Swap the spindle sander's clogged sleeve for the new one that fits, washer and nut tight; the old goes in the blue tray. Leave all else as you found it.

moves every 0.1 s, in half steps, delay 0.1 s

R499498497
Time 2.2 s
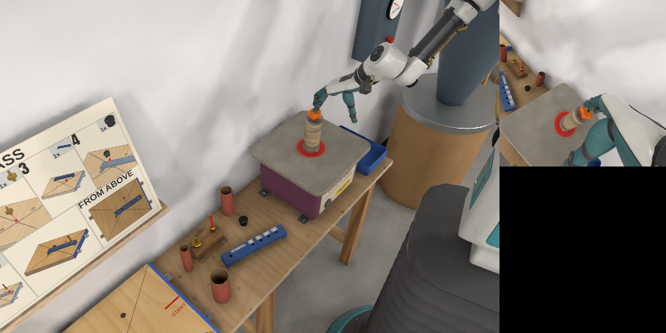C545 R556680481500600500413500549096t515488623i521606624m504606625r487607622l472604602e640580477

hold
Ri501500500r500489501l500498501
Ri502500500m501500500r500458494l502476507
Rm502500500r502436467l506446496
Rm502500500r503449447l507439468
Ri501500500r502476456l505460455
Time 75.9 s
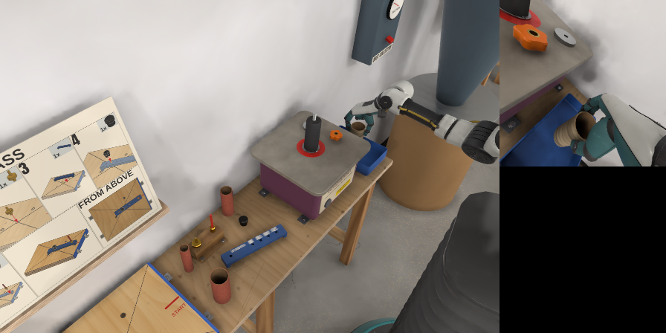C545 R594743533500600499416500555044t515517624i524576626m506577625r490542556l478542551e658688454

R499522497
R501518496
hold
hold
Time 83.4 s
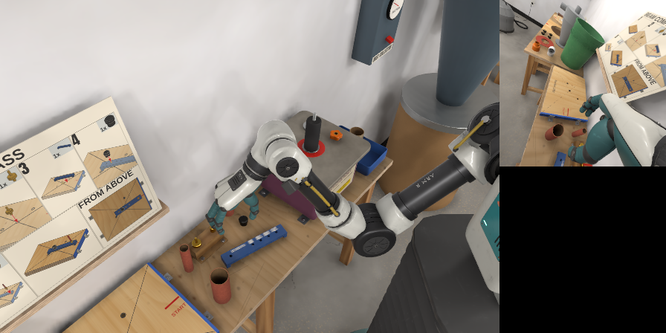C545 R483683387500600499408500461066t514506624i524587626m506587625r490540566l479540559e560686382

R433574492502498501500
R447592493
R467602495
R488610497
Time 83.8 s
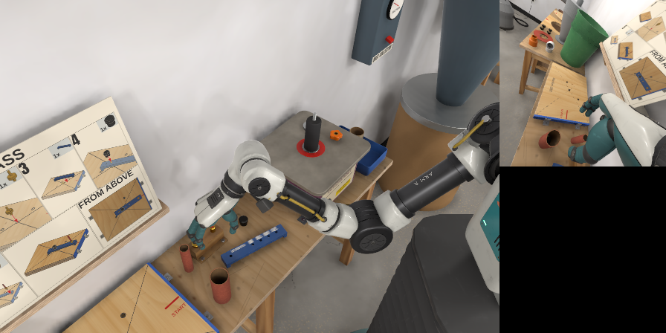C545 R470698386501600500409500459066t514506624i524587626m506587625r490540566l479540559e559686384

R497614498
R501612498
R501604498
R504580498
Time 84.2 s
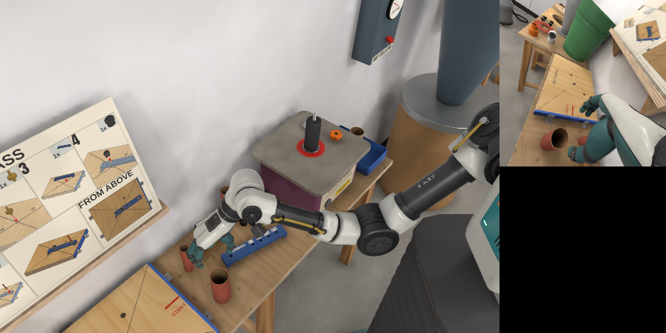C545 R468720386500600500409500459066t514506624i524587626m506587625r490540566l479540559e565691385

R504552498
R502528497
R501516498500500500500
hold
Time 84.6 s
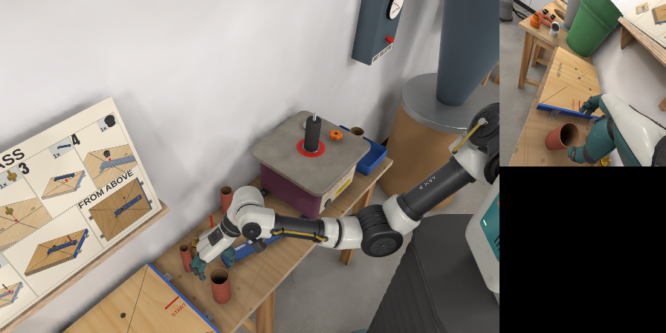C545 R468732386500600500409500460066t514506624i524587626m506587625r490540566l479540559e567693385

R501500498
R501498498
hold
hold
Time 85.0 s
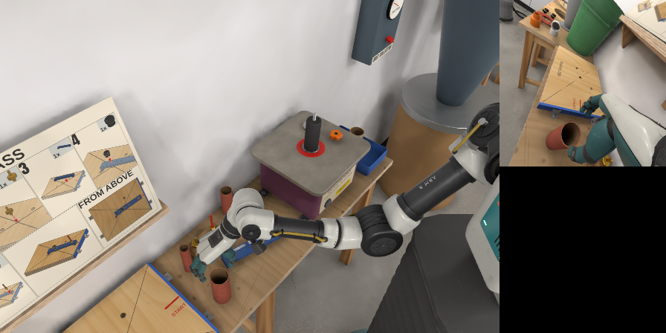C545 R468734386500600500409500460066t514506624i524587626m506587625r490540566l479540559e567693386

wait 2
R507518500
R511540502
R511554502
R505550503
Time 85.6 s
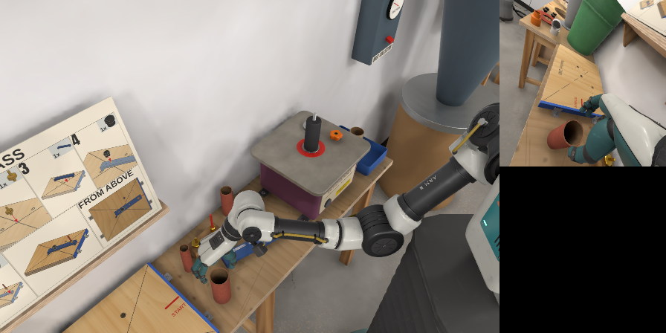C545 R469738386500600500409500460066t514506624i524587626m506587625r490540566l479540559e568693386

R503544499
R501536498
R502520497
hold
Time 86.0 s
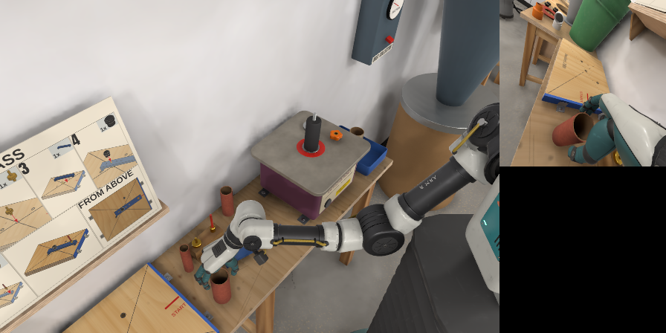C545 R470747387500600500409500460066t514506624i524587626m506587625r490540566l479540559e569694387

hold
hold
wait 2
R499498497
hold
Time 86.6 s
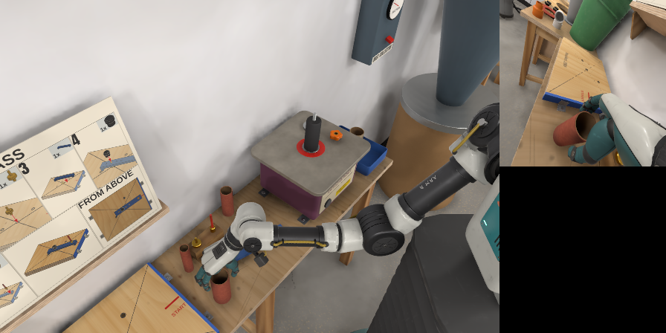C545 R470748387500600500409500460066t514506624i524587626m506587625r490540566l479540559e569694387

R499496497
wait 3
Rt501506500i500496500m501495500
hold
Ri500496500m500495500
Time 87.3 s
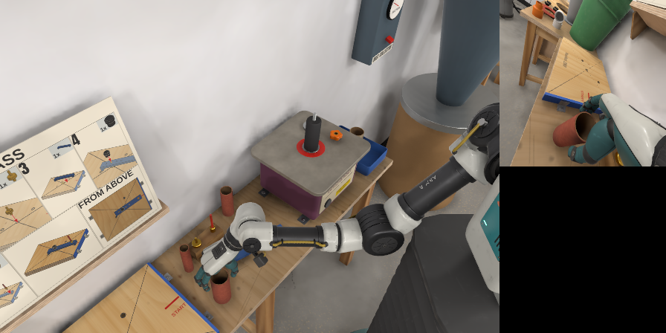C545 R470749387500600500409500460064t515507624i524586626m506586625r490540566l479540559e569694387

Rt500505500i500495500m500495500
Rt500504500i500495500m500495500
Rt500504500i500495500m500495500
Rt500504500i500495500m500495500
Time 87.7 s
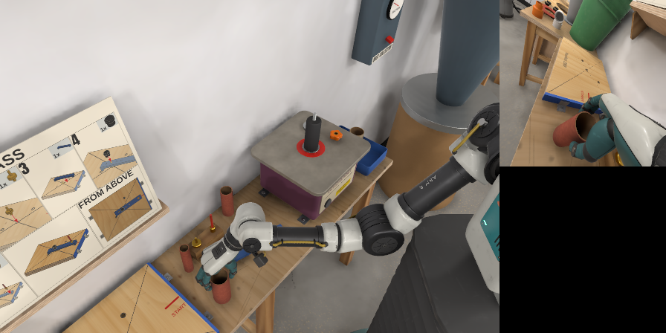C545 R470749387500600500409500460051t515514624i524580626m506580625r490540566l479540559e569694387

Rt500499500i500495500m499500500
Rt500505500i500498500m500498500
Rt501514498i499495499m500494498r500500498l500500498
Rt501524496i499491498m500490497r500500497
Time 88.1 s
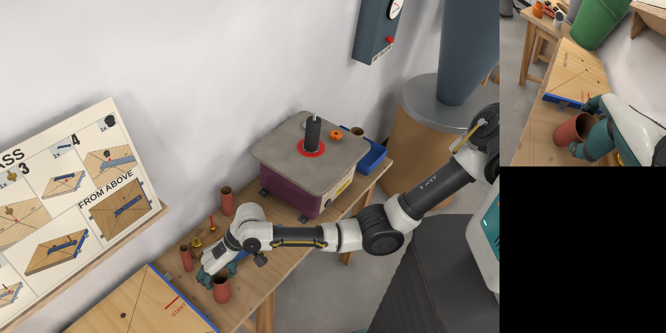C545 R470749387500600500409500460050t515513624i524577626m506578626r490540566l479540559e569694387

Rt502524495i499490498m500489497l501500497
R501484498t501524495i499488498m500488497r500500497
R503460499r500500497l501501498
R503438499l500500498
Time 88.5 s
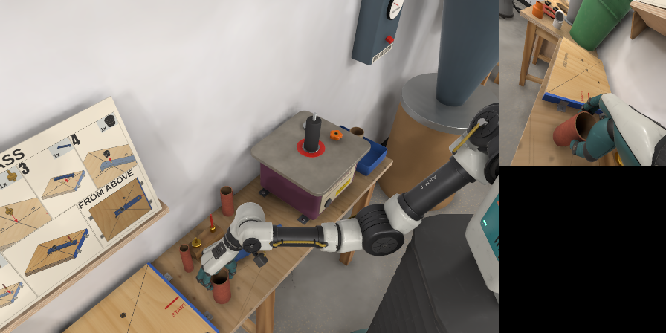C545 R470748387500600500409500460045t515516624i524577625m506577625r490540563l479540556e569694387

R504430501i499488498r500500497l500500498
R503422507500504500500
R505410518500508500500t502523495r500501497l500501498
R508400524500512500500
